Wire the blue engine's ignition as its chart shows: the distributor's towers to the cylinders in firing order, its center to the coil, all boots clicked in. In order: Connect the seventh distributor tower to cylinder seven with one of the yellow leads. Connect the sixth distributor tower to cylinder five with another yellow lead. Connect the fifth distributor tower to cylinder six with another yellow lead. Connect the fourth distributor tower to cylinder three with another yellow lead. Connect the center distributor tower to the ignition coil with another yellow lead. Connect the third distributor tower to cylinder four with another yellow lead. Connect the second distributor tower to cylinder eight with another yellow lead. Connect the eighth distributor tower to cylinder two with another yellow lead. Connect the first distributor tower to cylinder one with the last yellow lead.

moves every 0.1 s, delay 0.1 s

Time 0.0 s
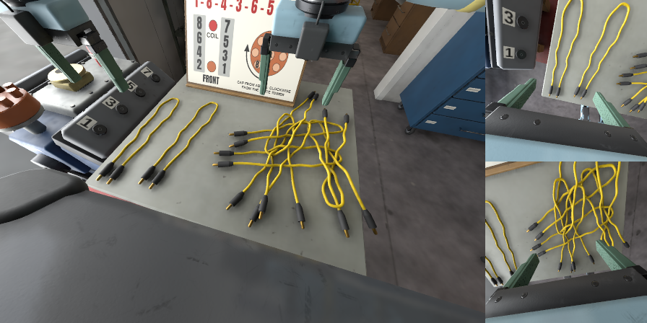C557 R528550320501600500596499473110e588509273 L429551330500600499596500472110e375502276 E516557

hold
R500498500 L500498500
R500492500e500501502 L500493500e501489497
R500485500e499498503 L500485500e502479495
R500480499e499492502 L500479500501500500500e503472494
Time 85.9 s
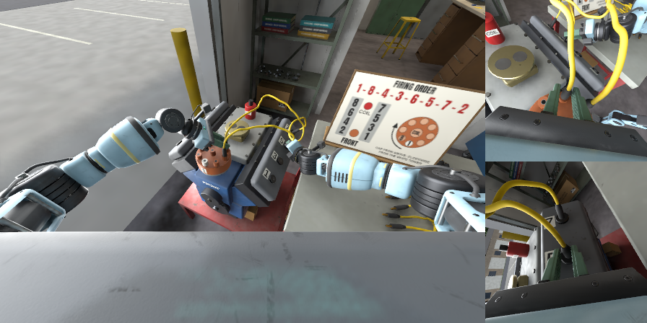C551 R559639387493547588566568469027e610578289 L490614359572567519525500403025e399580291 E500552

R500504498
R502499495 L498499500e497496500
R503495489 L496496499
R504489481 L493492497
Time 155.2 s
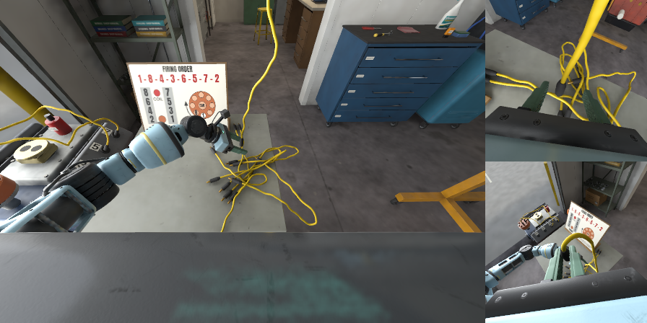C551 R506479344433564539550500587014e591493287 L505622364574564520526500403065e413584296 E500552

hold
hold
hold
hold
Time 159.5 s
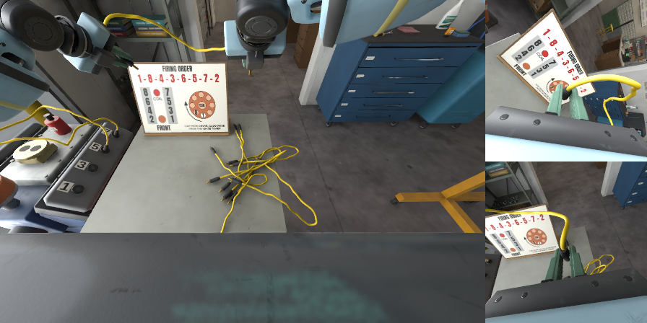C551 R508544365498564577600499504014e580496294 L416549385512558580568436536014e376552281 E500552

L489491502502493498500
hold
R501500500 L501500500500500500500
hold
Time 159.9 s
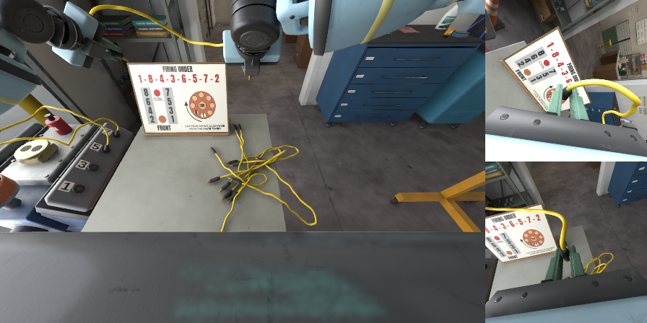C551 R508547366501564577600499500014e578498295 L412546387506556582563434541015e376550281 E500552

R500500500
L500500500
hold
hold
hold
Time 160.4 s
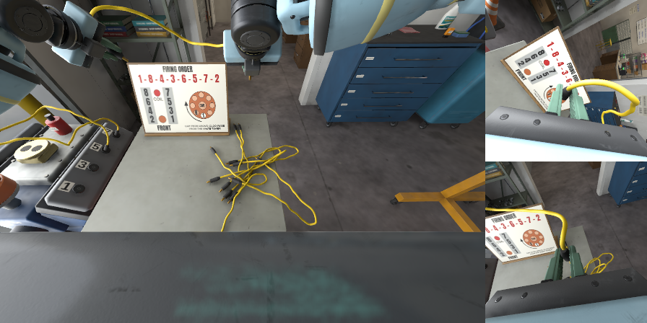C551 R508547366501564577600499500014e578498295 L412546387506557582563434541014e376550281 E500552

R500500499500501500500 B500501500
B499503500
B499504499
B498506499
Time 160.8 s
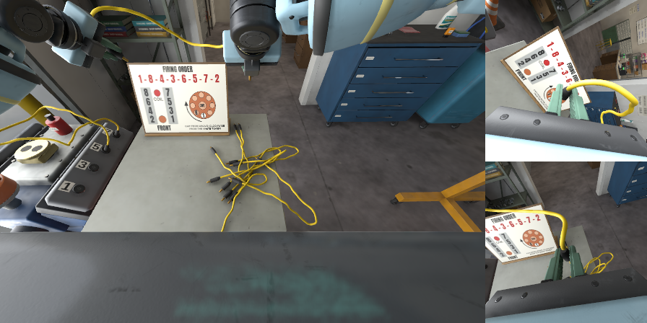C551 R508547366501564576600499500014e577498295 L412546387506557582563434541014e376550281 E500552

B498507499
B498508498
B498509498
B497511498
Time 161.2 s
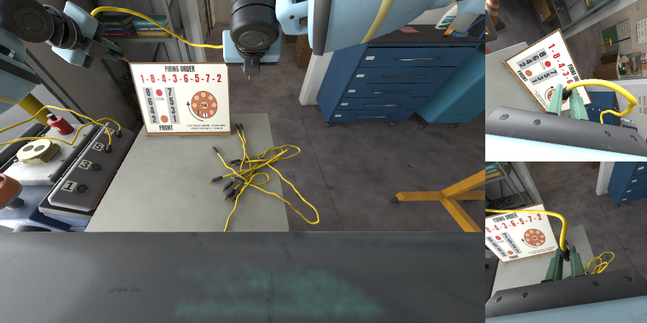C551 R508547366501564577600499500014e577498295 L412546387506557582563434541014e376550281 E500552

B496513498
B496514497
B496515497
B496516497
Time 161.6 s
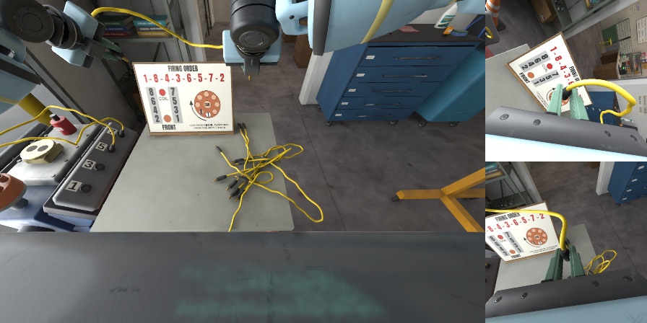C551 R508547366501564577600499500014e577498295 L412546387506557582563434541014e376550281 E500552

B495517497
B495519496
B494520496
B494522496
